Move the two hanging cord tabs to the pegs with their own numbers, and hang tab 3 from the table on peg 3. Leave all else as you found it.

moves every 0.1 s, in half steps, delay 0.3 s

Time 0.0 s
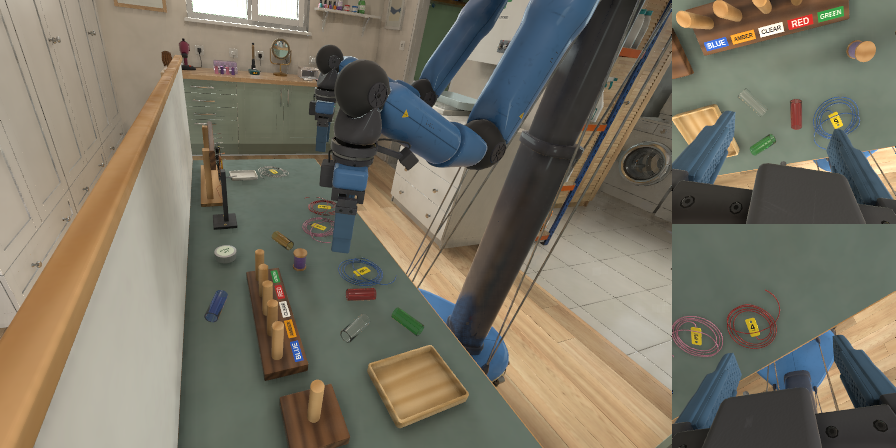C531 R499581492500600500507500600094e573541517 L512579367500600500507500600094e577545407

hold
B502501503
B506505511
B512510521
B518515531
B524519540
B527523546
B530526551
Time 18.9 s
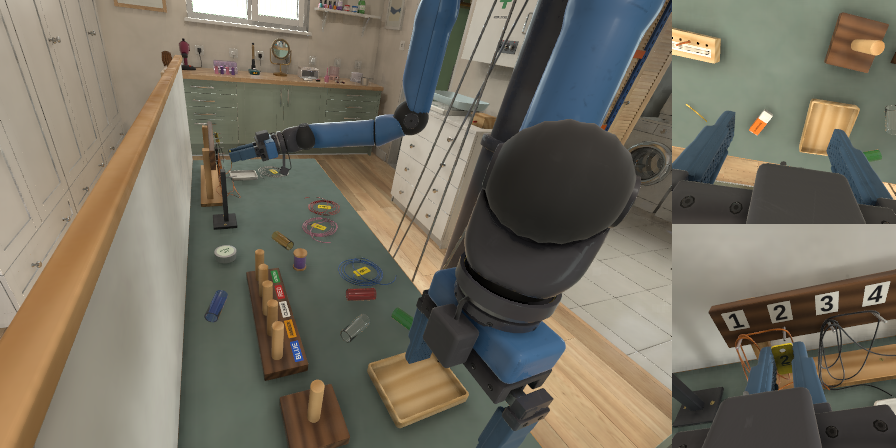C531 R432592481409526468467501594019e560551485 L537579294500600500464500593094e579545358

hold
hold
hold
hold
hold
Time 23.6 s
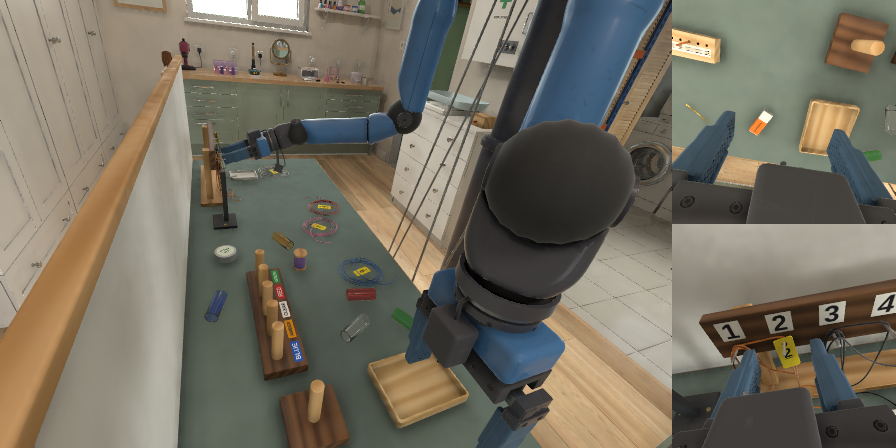C531 R430592480412536468466501594051e559551486 L537580294500600500464500593094e579545358

R548482497504508464500
R542484489504510464493
R541484485502510464500
R541482481500510463497
R545484476500512463500
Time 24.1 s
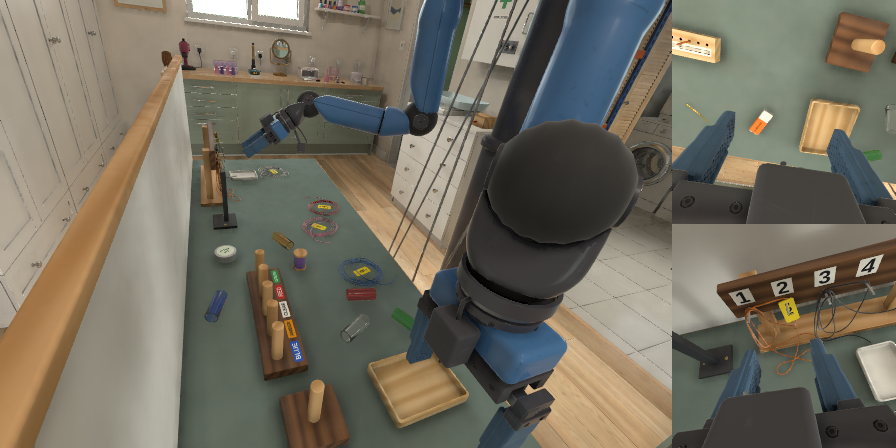C531 R445587481428565476473504596044e567551485 L537580294500600500464500593094e579545358

R550488471500514465500
R558492462499516467500
R566496456499518467495
R573500449499520469500
R579504443499520471500
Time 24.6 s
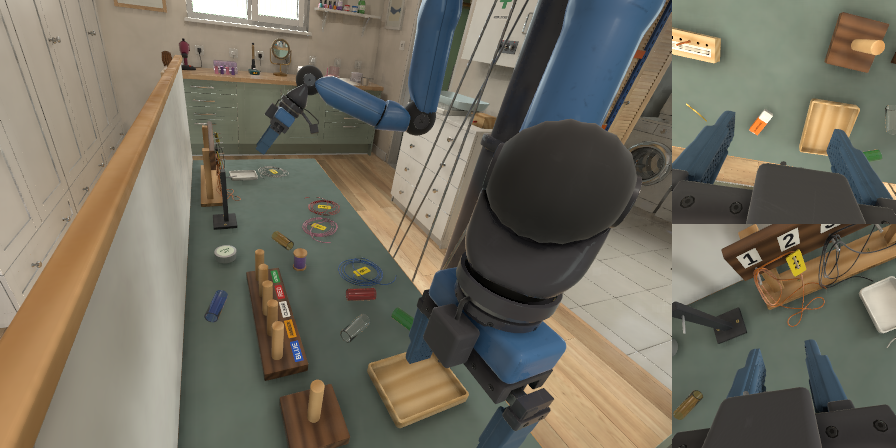C531 R458583474450585485489510599041e566551486 L537579294500600500464500593094e579545358

R587508436498522473500
R590512433498524473496
R589514435498524475500
R582516437497522477500
R575526442499522477500
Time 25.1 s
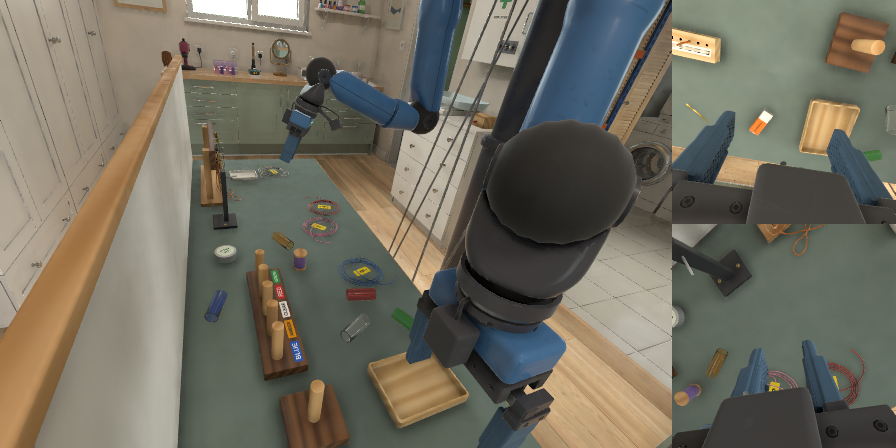C531 R481584460472596494514510599032e569551490 L537579294500600500464500593094e579545358

R568542448499520477500
R555558459499516479500
R540572470500514482497
R523578481502510484500
R511576490501508488500
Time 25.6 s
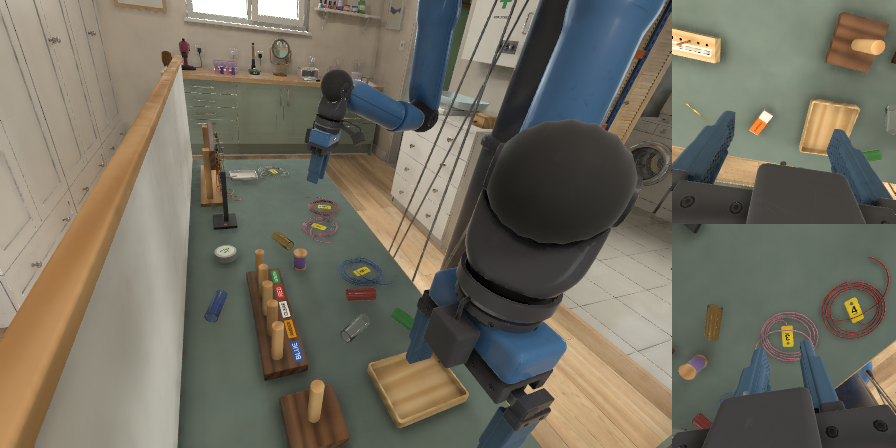C531 R499594446490599498535505593032e569550494 L537580294500600500464500593094e579545358

R503560497500504492500
R500542500499502494500
R500522500
hold
hold
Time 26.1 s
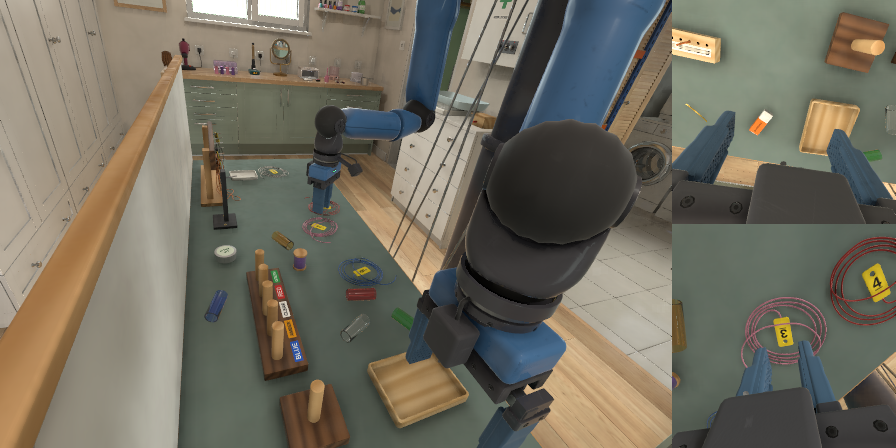C531 R502611444500600500542500591029e566551492 L537580294500600500464500593094e579545358

hold
hold
R504512499
R507526497500502500497
R507536496
R507538496
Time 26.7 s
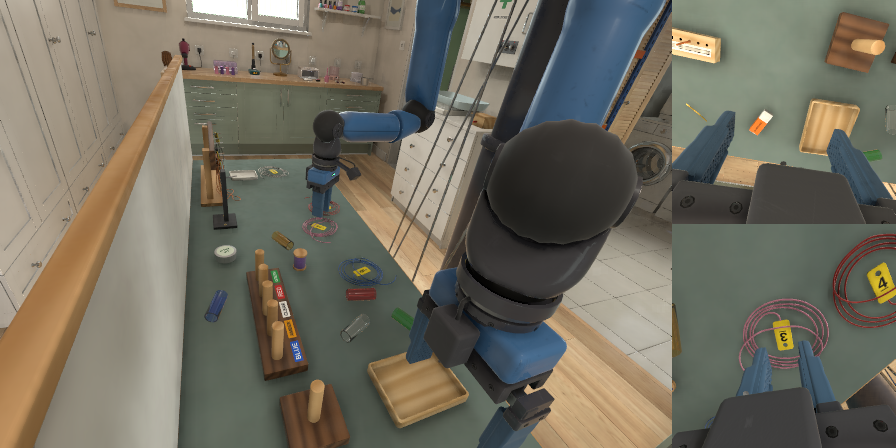C531 R503613443500600500542500591029e566551492 L537580294500600500464500593094e579545358

R505530497
R502522499
R500518500
R500514500
R500508500
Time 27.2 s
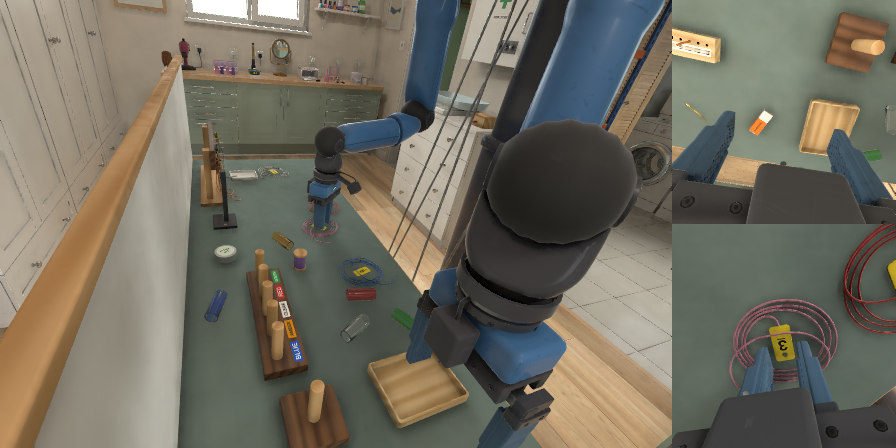C531 R504622442500600500543500590026e566551492 L537579294500600500464500593094e579545358

hold
hold
R500504500500500500473
hold
hold
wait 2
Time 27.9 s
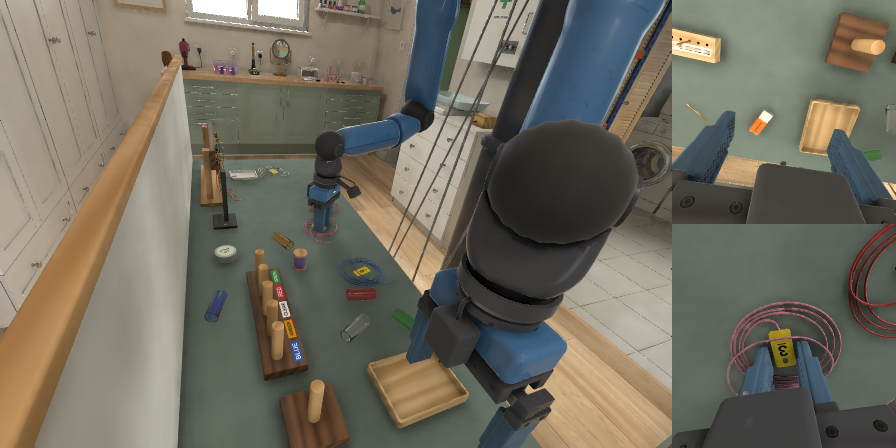C531 R504624442500600500543500590026e566551492 L537579294500600500464500593094e579545358

hold
hold
hold
R500486500
R500466500
R498444501500504502500
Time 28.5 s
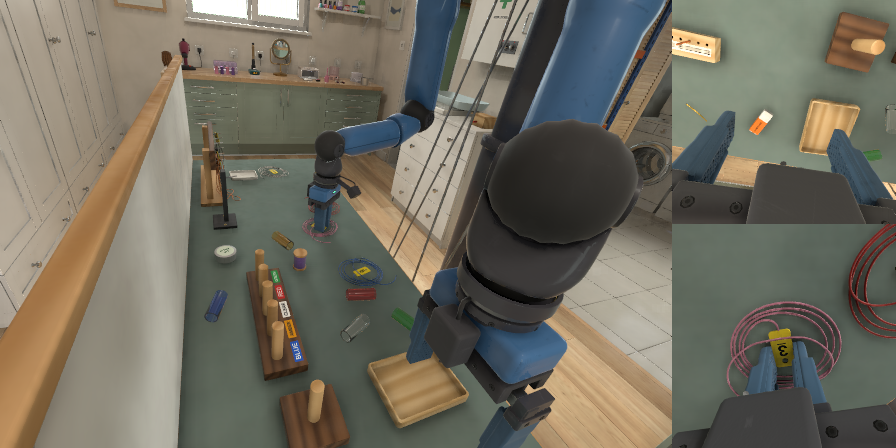C531 R504624442500600500543500590019e566551492 L537579294500600500464500593094e579545358

R495428503497510505500
R489420504493518511500
R483416504492526515500
R478414507490530516500
R475418509488532518500
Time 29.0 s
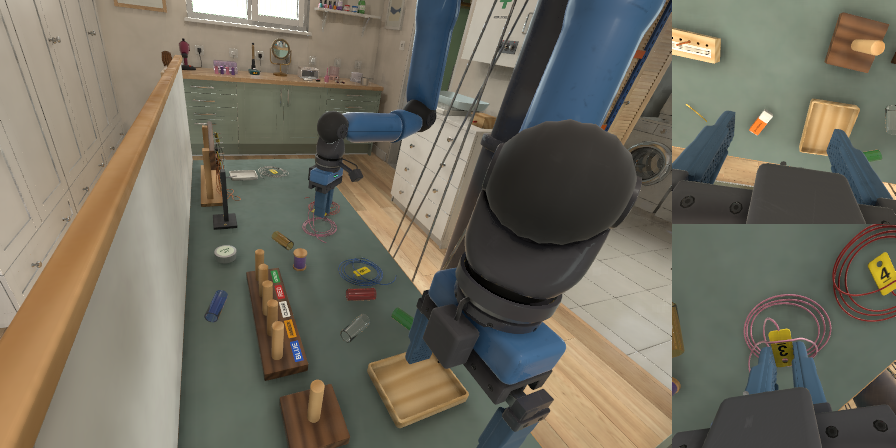C531 R503608443495600497549505587019e569550494 L537580294500600500464500593094e579545358

R473426512488532518500
R470432516488532516500
R466440523485532513500
R461448528483532512500
R455458533483532510500
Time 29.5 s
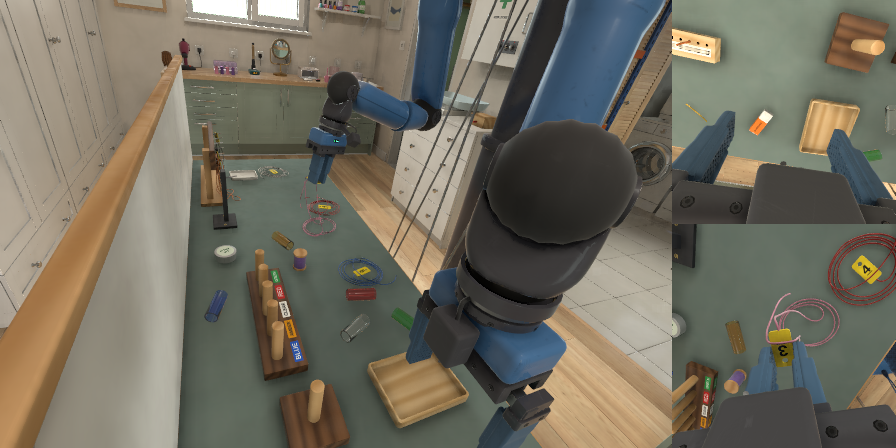C531 R496586445478597490570523567019e572550496 L537579294500600500464500593094e579545358

R453464536481532510500
R452472540480532508500
R449478543480532508500
R446482547480530508500
R445484549480530506500
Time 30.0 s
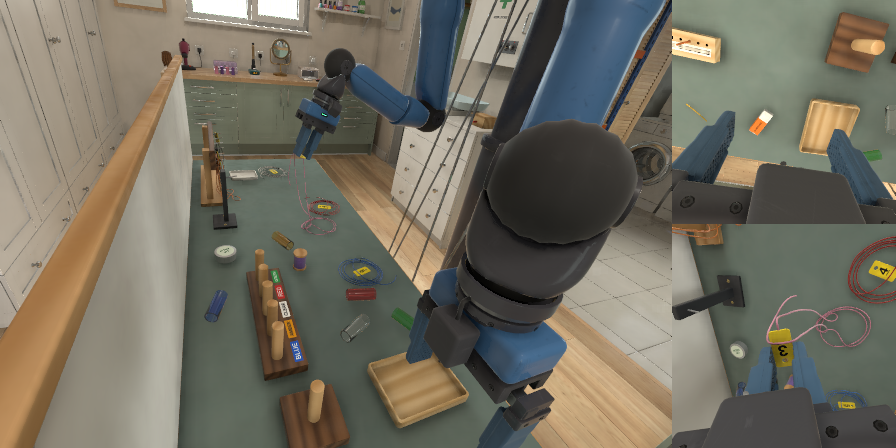C531 R484575455465592481584539538019e574550492 L537579294500600500464500593094e579545358

R445486549478530505500
R444486548478530507500
R443486550478532505500
R445484551478530505500
R445484551478530507500
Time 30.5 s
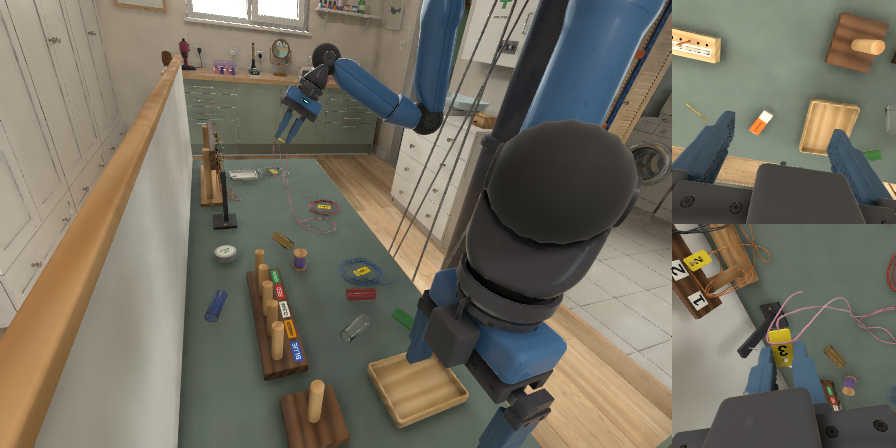C531 R469571468454585474587548503019e570551486 L537579294500600500464500593094e579545358

R445484551478530507500
R445486549478530505500
R448488547478530505500
R450492546478530505500
R455496543476528507500
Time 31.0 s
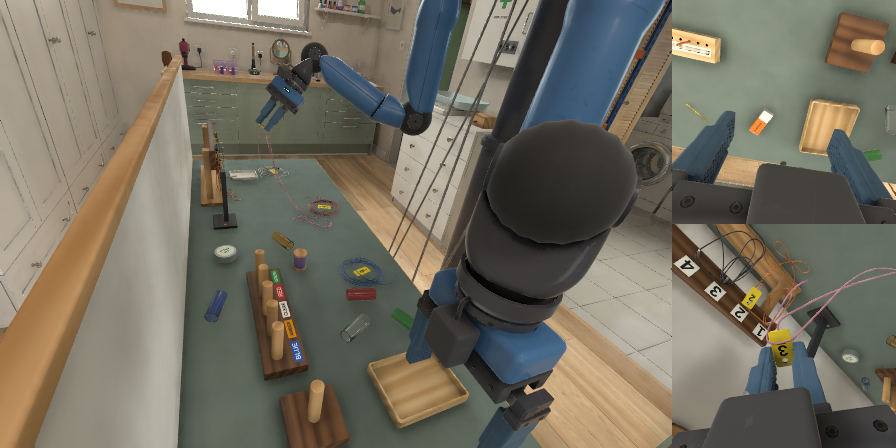C531 R453567481442577472581549468019e560551485 L537579294500600500464500593094e579545358

R460500538476526507500
R464506533476526507500
R471514528473526508500
R476520523471524510500
R484528517469522509500
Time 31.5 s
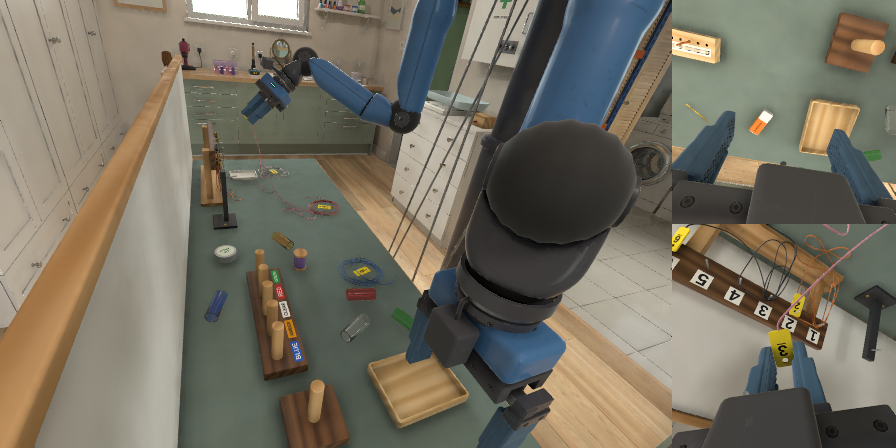C531 R441567492431567472566542438019e554551487 L537579294500600500464500593094e579545358

R489534510469520509500
R497540505469518511500
R500544500468516513500
R499548496468516513500
R493548494468516513500
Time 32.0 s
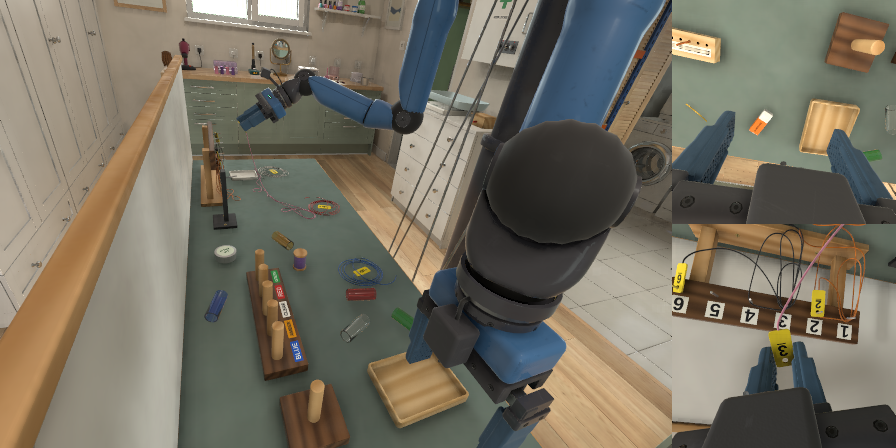C531 R437575496420551469549525416019e558551486 L537579294500600500464500593094e579545358

R481544492470514516500
R470540489472510516500
R467530490480508514500
R471518491488504509500
R483508494495502505500
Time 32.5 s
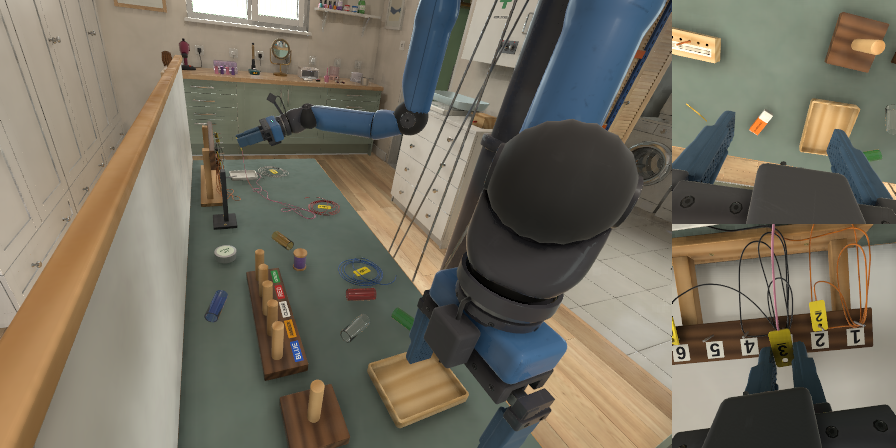C531 R433587494410530468535504406019e558551486 L537579294500600500464500593094e579545358

hold
hold
hold
hold
hold
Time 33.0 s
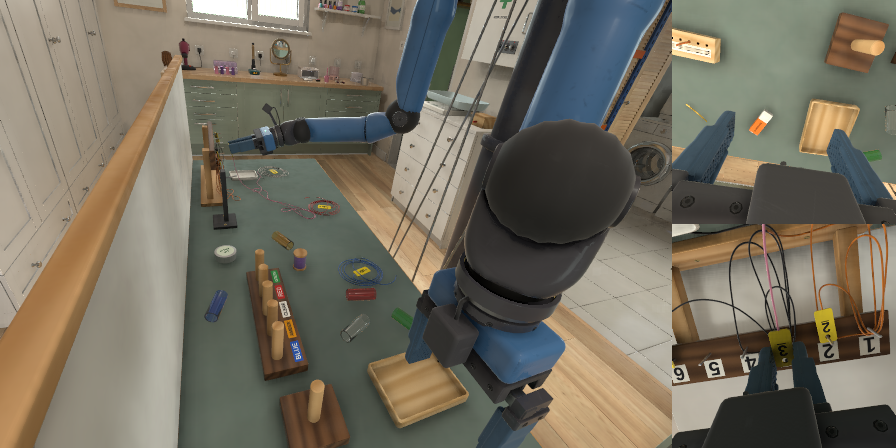C531 R429590493408524469532501405019e554551487 L537580294500600500464500593094e579545358

R493502496
R483504492
R481504492
R481502494
R481504494
R481502494
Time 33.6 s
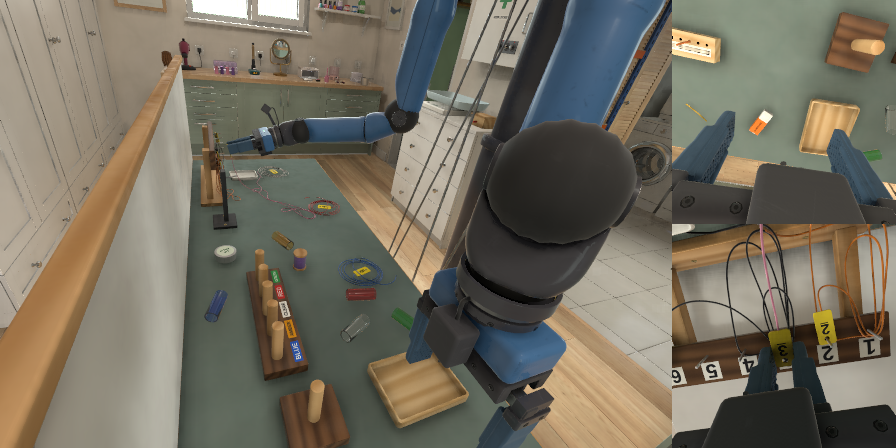C531 R426591492408524469533501405019e552551488 L537579294500600500464500593094e579545358

R483502494
R485502494
R490502498
hold
hold
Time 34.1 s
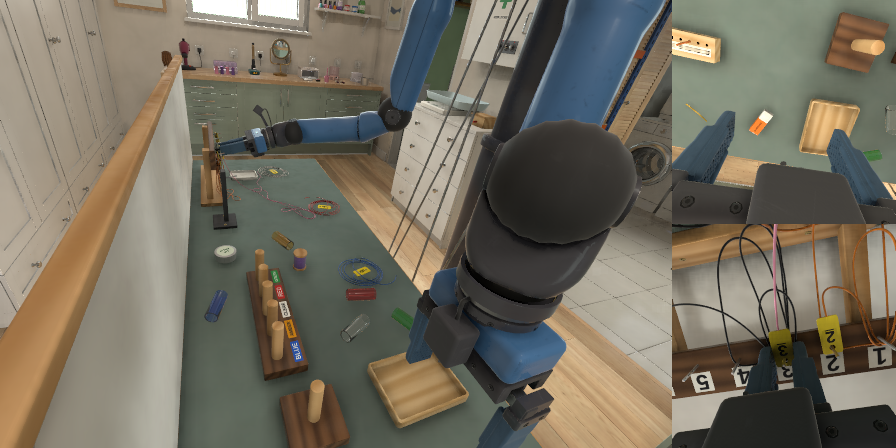C531 R421592490408524469532501405019e548551489 L537579294500600500464500593094e579545358

hold
hold
hold
R500498500498500500526
hold
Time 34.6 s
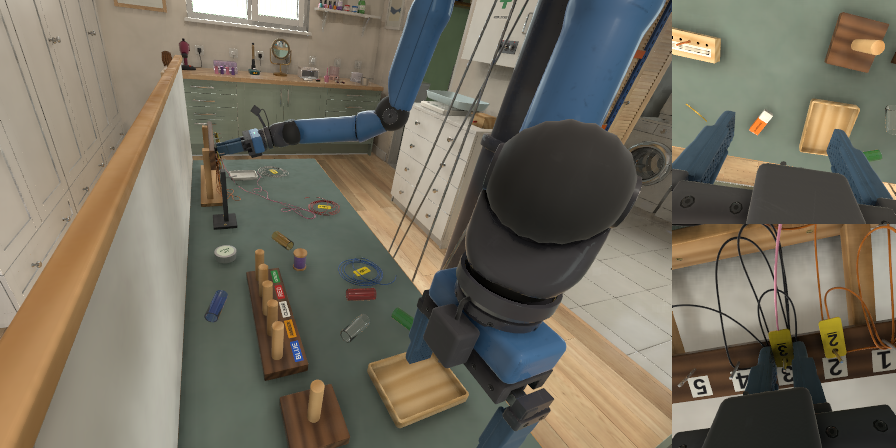C531 R420592490408524469533501405019e547551489 L537579294500600500464500593094e579545358

hold
hold
hold
hold
R506498501
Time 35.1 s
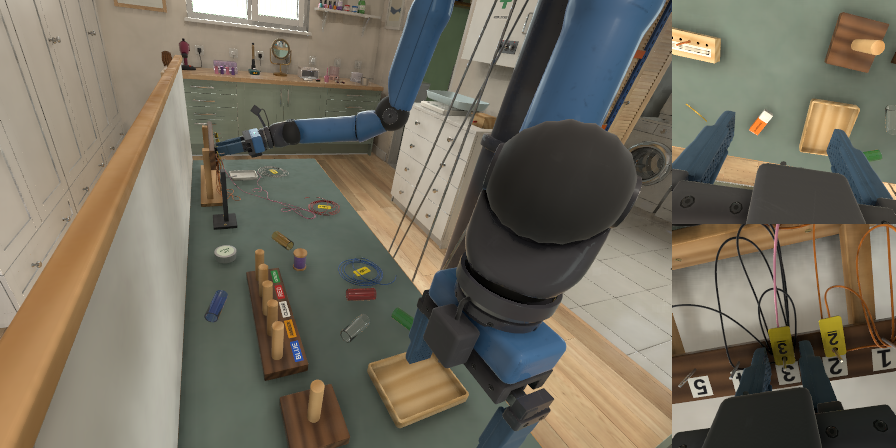C531 R420592490408524468532500405045e547551489 L537580294500600500464500593094e579545358

R519496506
R536490513502500500507
R553484519502500499500
R563480521501500494526
R565478521502500490500
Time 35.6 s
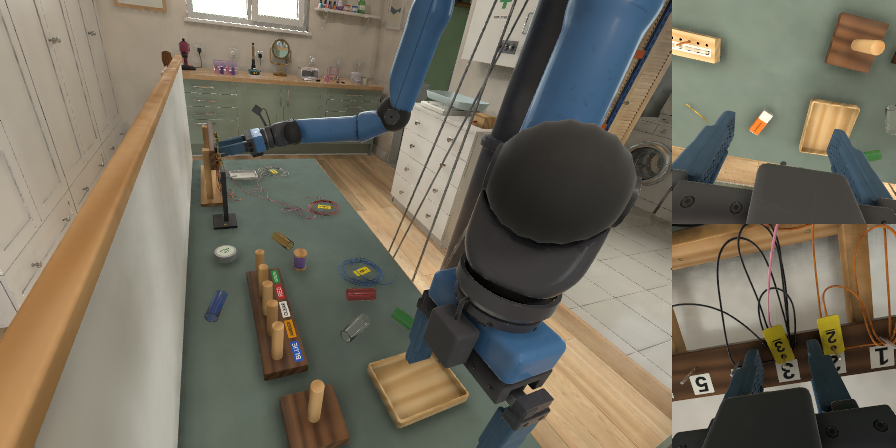C531 R423591491408525468533500405045e551551488 L537580294500600500464500593094e579545358

R557480519505500489532
R542486514504500491500
R524490510501500494500
hold
R502500500
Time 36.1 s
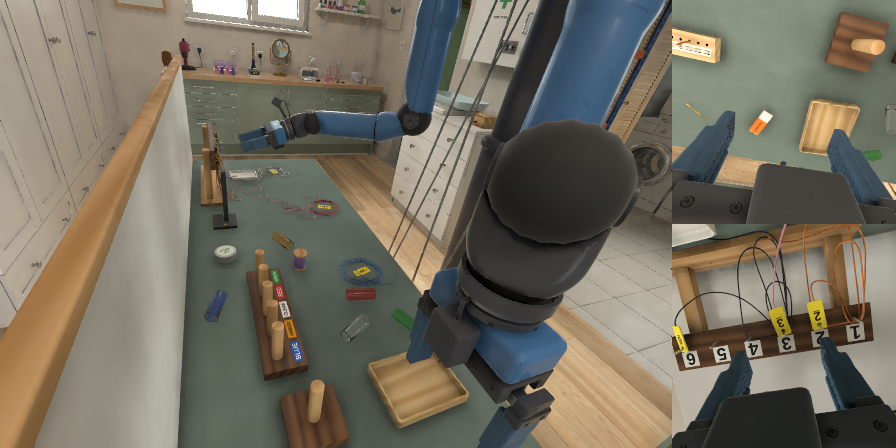C531 R439586496410532469533501405080e564551483 L537579294500600500464500593094e579545358

hold
hold
hold
hold
hold
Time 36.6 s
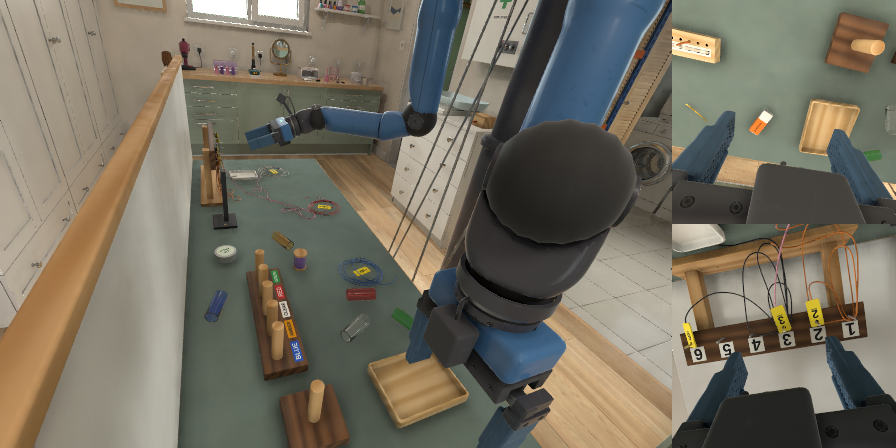C531 R441585497411534469533500405080e565551482 L537579294500600500464500593094e579545358

hold
hold
hold
hold
hold
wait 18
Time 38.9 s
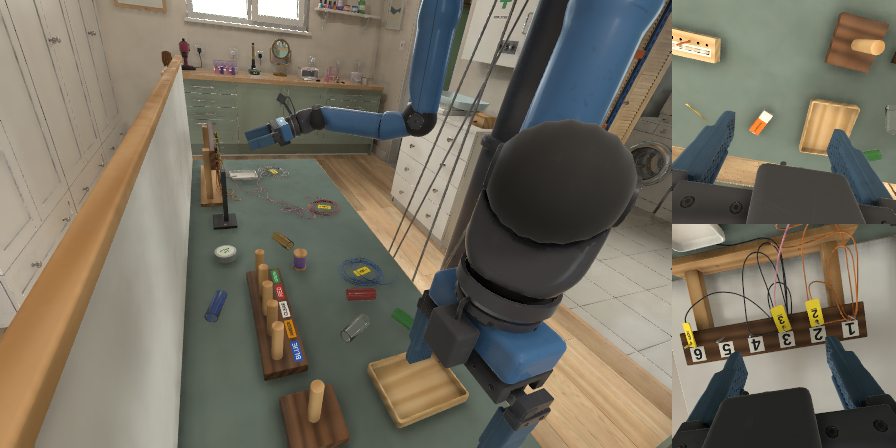C531 R441585497411534469533500405080e565551482 L537579294500600500464500593094e579545358

hold
hold
hold
hold
hold
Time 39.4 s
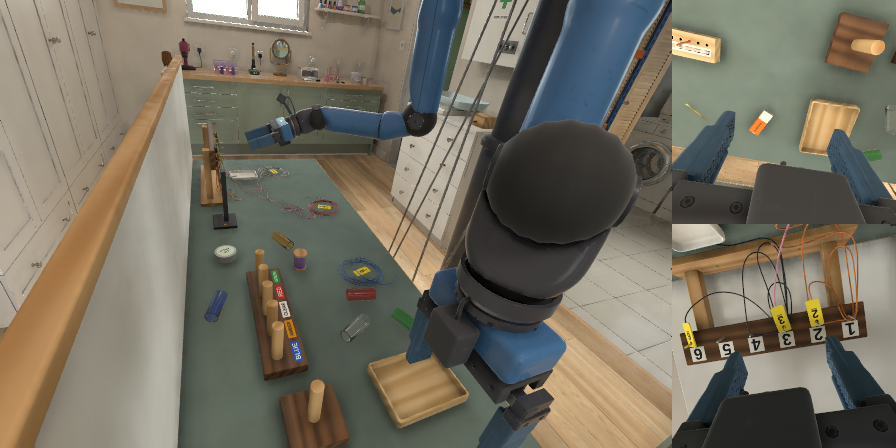C531 R441585497411534469533500405080e565551482 L537579294500600500464500593094e579545358

done
